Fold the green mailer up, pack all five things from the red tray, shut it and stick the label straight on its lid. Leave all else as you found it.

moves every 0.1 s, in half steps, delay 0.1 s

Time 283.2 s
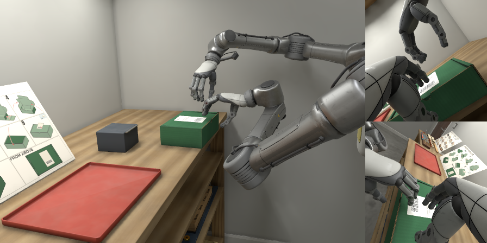C515 R523555557497600497434495425059t512513634i525589635m506589635r489590631e626511582 L528573535447582520577557471064t512489634i525409636m507409635r489409631e542585445

R532470603497516501500t498489500i500511500m500511500r500511500e527498509 L464498518502500501500
R529474590499514502500t498489499i500510500m500511500r500511500e517496506 L470498512
R523480571499512502500t498490499i500510500m500510500r500510500 L472498506
R515486547500508500500t499491499i500508500m500509500r500509500 L475500506
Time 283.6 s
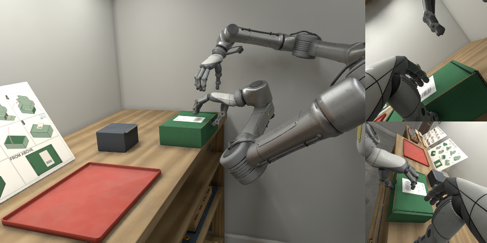C515 R530549582494600494424491435091t510497634i525605635m506605635r489606631e635510585 L519574541446582520577557471065t512490634i525409636m507409635r489409631e540582446

R507492521i500505499r500506500
R503496504 L495498497
Ri500501500
hold
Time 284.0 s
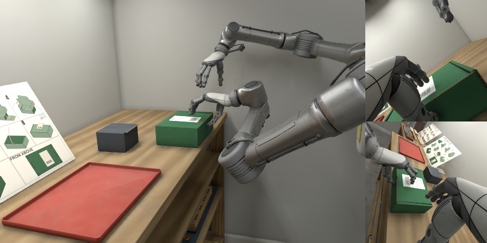C515 R532548587494600494423491437103t509490633i525611635m507612635r489613631e636509585 L516574542447582520577557471065t512490634i525409636m507409635r489409631e539581446

hold
Lt500498501
R499498497
R497498496
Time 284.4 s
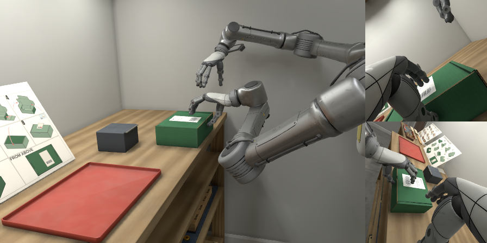C515 R532548587494600494423492437103t509490633i525612635m507612635r489613631e636509585 L516574542446582520577557471065t512490634i525409636m507409635r489409631e539581446

hold
Lt500498500
hold
Lt500498499
L508496488t499504499i500495500m500495500r500494500
L523490476t499509499i500492500m500491500r500491500
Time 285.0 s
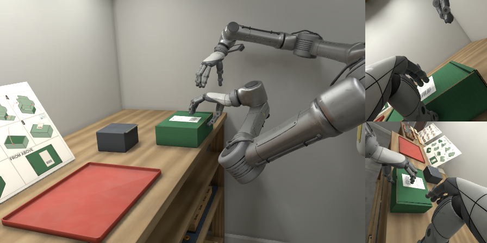C515 R531548587494600494423492437103t509490633i525612635m507612635r489613631e635509585 L516574542446582520577557471064t512489634i525409636m507409635r489409631e539581446

R502498496 L538480459t498512500i500489500m500489500r500489500e501508489
L544472442501500503500t498512500i500489500m500489500r500489500e497508483
L542466423501500507500t498510500i500489500m500490500r500491500e491512473
L533460405502500510500t499508499i500492499m500491500r500492500e483512463
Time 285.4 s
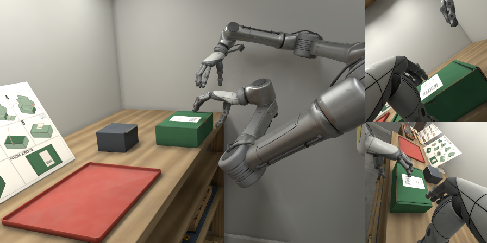C515 R531548587494600494423492437103t509490633i525612635m507612635r489613631e635509585 L523570534446581521576558471089t510502634i525396636m507397635r488396631e539583443

L522456395503498513500t499505499i500496499r500494500
L522452393503498513500e496524458
L521456399504498511500i500499500e521542466
L519462411504498511500e529544472
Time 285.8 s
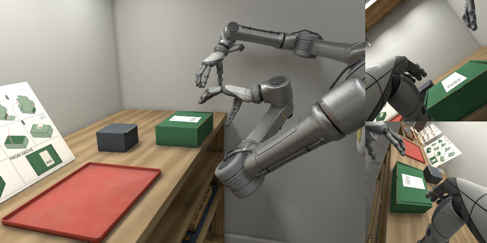C515 R531548587494600494423492437103t509490633i525612635m507612635r489613631e635509585 L529560510438575524570566473103t509510633i525388635m507388635r488387631e538590432

L514470431502498510500e524532478
L510476447501498507500e519520485
L506484465e511512492
L503494484
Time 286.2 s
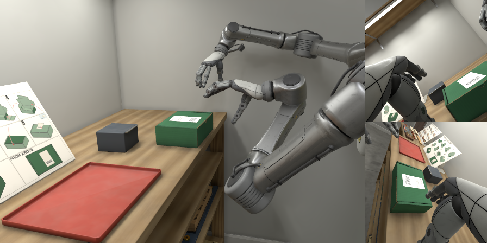C515 R531548587494600494423492437103t509490633i525612635m507612635r489613631e635509585 L532554498434571526567570475103t509510633i525388635m507388635r488387631e541594429

hold
L501498498
hold
hold
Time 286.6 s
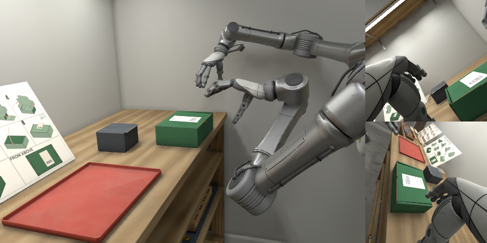C515 R531548587494600494423492437103t509490633i525612635m507612635r489613631e635509585 L532553496434571525566571475103t509510633i525388635m507388635r488387631e542595429

hold
hold
hold
hold
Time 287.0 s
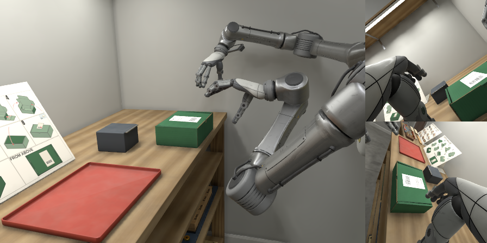C515 R531548587494600495423492437103t509490633i525612635m507612635r489613631e635509585 L532553496434571525566571475103t509510633i525388635m507388635r488387631e542595429

hold
hold
hold
hold
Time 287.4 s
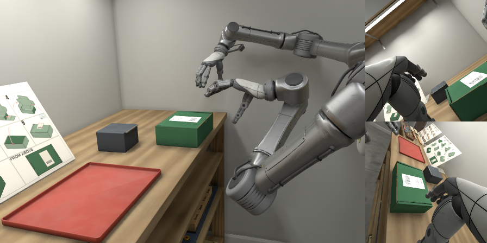C515 R531548587494600494423492437103t509490633i525612635m507612635r489613631e635509585 L532553496434571525566571475103t509510633i525388635m507388635r488387631e542595429

done
